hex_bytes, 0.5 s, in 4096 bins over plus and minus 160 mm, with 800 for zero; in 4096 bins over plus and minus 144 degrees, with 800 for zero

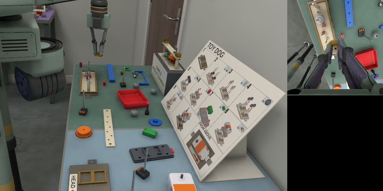R -152 340 1022, 0 100 0, 100 0 -1, 11. Base. Camera 497, 5 46 89, 100 -10 0

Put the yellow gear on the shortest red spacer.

96764E95280180672AFFD800800800
